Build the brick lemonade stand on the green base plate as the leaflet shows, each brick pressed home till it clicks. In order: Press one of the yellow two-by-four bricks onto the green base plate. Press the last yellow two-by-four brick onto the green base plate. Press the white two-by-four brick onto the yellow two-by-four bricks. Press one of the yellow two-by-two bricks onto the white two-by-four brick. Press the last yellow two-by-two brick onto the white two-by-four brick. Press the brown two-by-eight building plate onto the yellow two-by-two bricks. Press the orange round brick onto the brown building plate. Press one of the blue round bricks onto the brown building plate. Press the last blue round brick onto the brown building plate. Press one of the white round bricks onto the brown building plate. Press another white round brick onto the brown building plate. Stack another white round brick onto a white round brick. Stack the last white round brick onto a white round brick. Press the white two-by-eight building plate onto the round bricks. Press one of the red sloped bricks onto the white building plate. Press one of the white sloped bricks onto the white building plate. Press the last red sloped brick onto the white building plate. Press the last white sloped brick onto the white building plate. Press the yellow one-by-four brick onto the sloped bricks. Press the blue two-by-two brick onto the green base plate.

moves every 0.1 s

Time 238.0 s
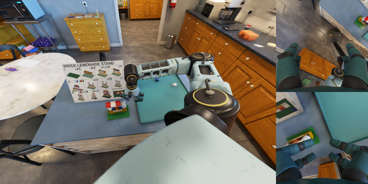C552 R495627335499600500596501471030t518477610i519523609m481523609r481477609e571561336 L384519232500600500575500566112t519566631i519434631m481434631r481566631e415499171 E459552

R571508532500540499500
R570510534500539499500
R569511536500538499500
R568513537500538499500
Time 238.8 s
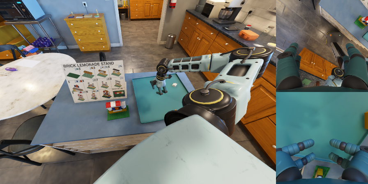C552 R539635360499600499539499408030t518477610i519523609m481523609r481477609e594547319 L383519232500600500575500566112t519566631i519434631m481434631r481566631e415499171 E459552

R562516544501538499500
R561517546501538499500
R559518547501538499500
R557519549501539499500
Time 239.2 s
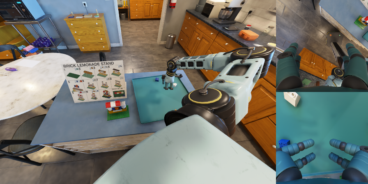C552 R559640375500600499497499400030t518477610i519523609m481523609r481477609e594547319 L383519232500600500575500566112t519566631i519434631m481434631r481566631e415499171 E459552

R553519548501539499500
R549519546501539499500
R540518540501535499500
R530517532502530499500
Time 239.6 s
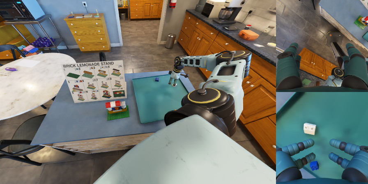C552 R576647390499600498454498411030t518477610i519523609m481523609r481477609e588554325 L383519232500600500575500566112t519566631i519434631m481434631r481566631e415499171 E459552

R519513522502521499500
hold
R503503504
hold
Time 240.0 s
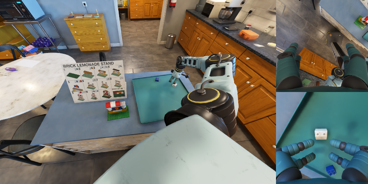C552 R581650396500600500439500421030t518477610i519523609m481523609r481477609e584559328 L383519232500600500575500566112t519566631i519434631m481434631r481566631e415499171 E459552

hold
R499499499500500500500
hold
hold
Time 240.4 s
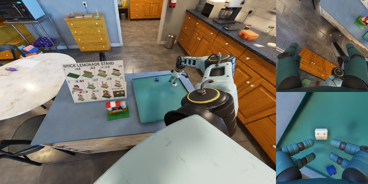C552 R581650396500600500439500421030t518477610i519523609m481523609r481477609e584559328 L383519232500600500575500566112t519566631i519434631m481434631r481566631e415499171 E459552

R500503500
R500507500
R500511500
R500513500
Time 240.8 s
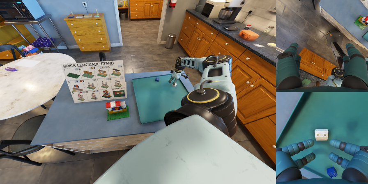C552 R581653396500600500439500421030t518477610i519523609m481523609r481477609e582561329 L383519232500600500575500566112t519566631i519434631m481434631r481566631e415499171 E459552

R500513500
R500512499
hold
hold
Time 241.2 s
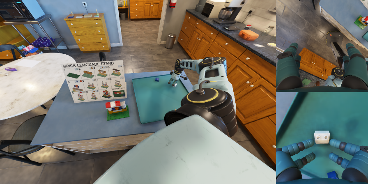C552 R581657397500600500439500421030t518477610i519523609m481523609r481477609e580563330 L383519232500600500575500566112t519566631i519434631m481434631r481566631e415499171 E459552

hold
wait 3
R499499498
hold
hold
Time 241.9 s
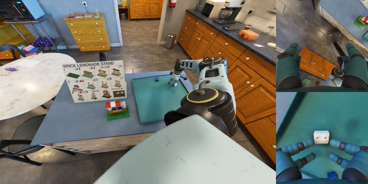C552 R580657396500600500439500421030t518477610i519523609m481523609r481477609e580563330 L383519232500600500575500566112t519566631i519434631m481434631r481566631e415499171 E459552

hold
Rt500506499i500495500m500495500r500505500
R500500499
Ri500495500m500495500
Rt500505500i500495500m500495500r500505500
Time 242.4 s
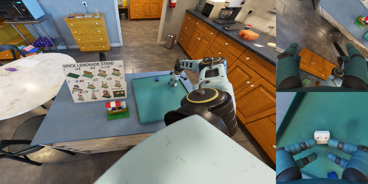C552 R580657396500600500439500421020t518482609i519519609m481519609r481481609e580563330 L383519232500600500575500566112t519566631i519434631m481434631r481566631e415499171 E459552

Rt501500500i500495500m500495500r500505500
Ri500499500m500498500r500502500
Rt500502498i500496497m500498498r500501498
Rt500505497i500494496m500496497r500503497
Rt500507496i500492494m500494495r500506495
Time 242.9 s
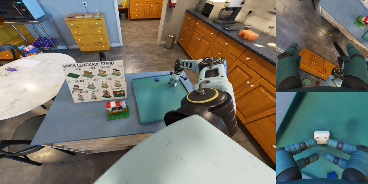C552 R580657396500600500439500421020t519482609i519518609m481514607r481486607e580563330 L383519232500600500575500566112t519566631i519434631m481434631r481566631e415499171 E459552

Rr500505497
Ri500491495m500496498r500504498
Rm500499500
R498493498501498500500
R495483497501496500500
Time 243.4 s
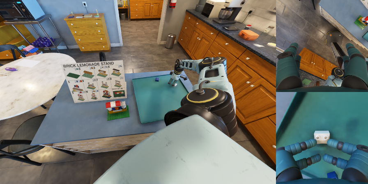C552 R580657396500600500439500421020t519482609i519518609m481510605r481490604e580563330 L383519232500600500575500566112t519566631i519434631m481434631r481566631e415499171 E459552

R483474494500488500500
R466471488500476500500
R449472481500465500500
R438473475500460500500
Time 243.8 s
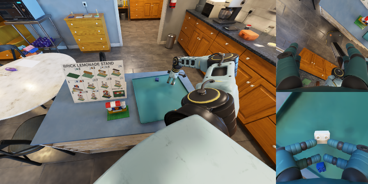C552 R571648394500600500458501409020t519483609i519518610m481510605r481490604e585557327 L383519232500600500575500566112t519566631i519434631m481434631r481566631e415499171 E459552

R433474471499459501500
R432475469499460501500
R432476466499461501500
R433477464500461500500
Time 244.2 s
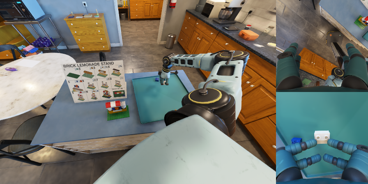C552 R550640384500600500502500400020t519483609i519518610m481510605r481491604e588554326 L383519232500600500575500566112t519566631i519434631m481434631r481566631e415499171 E459552

R433478462500462500500
R434479460499462500500t500506497i501490494r500500501
R434480459499462500500
R435480457499462501500
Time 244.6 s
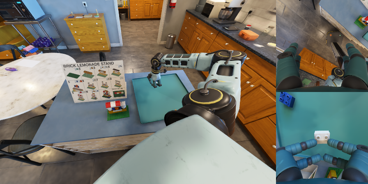C552 R528633372501600501544501410020t519483609i519518610m481510605r481490605e585555328 L383519232500600500575500566112t519566631i519434631m481434631r481566631e415499171 E459552

R437482456499462501500
R438482454499462501500e474511517
R439483452499462500500
R440484451500462500500
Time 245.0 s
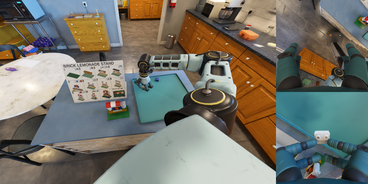C552 R507628358500600500577500437020t519483609i519518610m481510605r481490605e578558333 L384519232500600500575500566112t519566631i519434631m481434631r481566631e415499171 E459552

R442486449500461500500
R443488447500460500500
R446492447499459500500
R450496448499459500500
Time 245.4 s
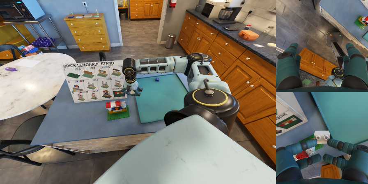C552 R488624341501600501597500477020t519483609i519518610m481510605r481490605e564564339 L384519232500600500575500566112t519566631i519434631m481434631r481566631e415499171 E459552

R459502455499463501500e456510509
R471509464499470501500i501490493e467509505
R483511477500479501500
R492508487
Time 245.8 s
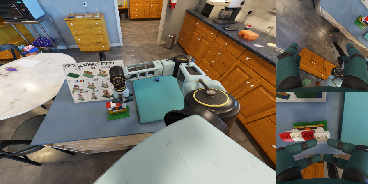C552 R477626329501600500599499514020t519483609i519518610m481510605r481490605e552567341 L384519232500600500575500566112t519566631i519434631m481434631r481566631e416499171 E459552

hold
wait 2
R501500500
hold
hold
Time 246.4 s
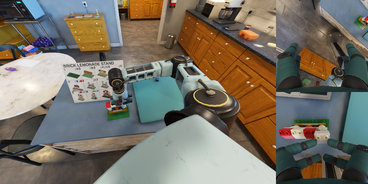C552 R476627328500600500598500518020t519483609i519518609m481510605r481490605e551568341 L384519232500600500575500566112t519566631i519434631m481434631r481566631e416499171 E459552

R501500500
R502500501
hold
Ri501490493
Ri501490493
Ri501490493
Ri501490493
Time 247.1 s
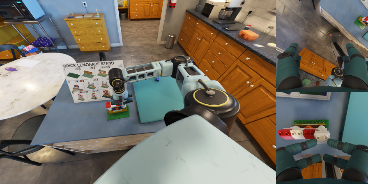C552 R476627328500600500598500518020t519482609i519518609m481510605r481490605e551568341 L384519232500600500575500566112t519566631i519434631m481434631r481566631e415499171 E459552

R501500499i501490493
R501503499500500499500i501490493
R501506498i501490493
R500509499501501499500i501490493
R500511499501501499500i501490493
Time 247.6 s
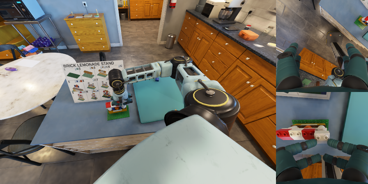C552 R476628328501600500598499518020t519482609i519518609m481510605r481490605e551568341 L384519232500600500575500566112t519566631i519434631m481434631r481566631e415499171 E459552

R500511499i501490493
R501510499t500506497i501490493
R501507499i501490493
Ri502490493
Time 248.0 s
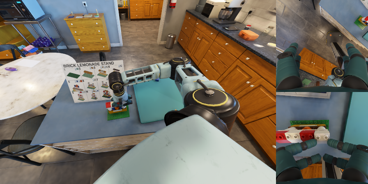C552 R476632328502600501599498517020t519482609i519518609m481510605r481490605e550570341 L384519232500600500575500566112t519566631i519434631m481434631r481566631e416499171 E459552

Ri502490493
Ri502490493
Ri502490494
Ri502490494
Ri502490494
Ri502490494
R501501499i502490494
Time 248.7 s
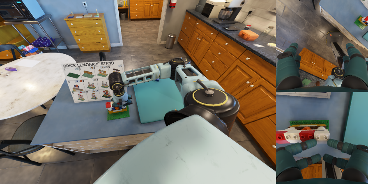C552 R476632328502600501599498517020t519482609i519518609m481510605r481490605e550570341 L384519232500600500575500566112t519566631i519434631m481434631r481566631e415499171 E459552

R501502499i502490494
R501503499i502490494
R500503499i502490494
Ri502490494
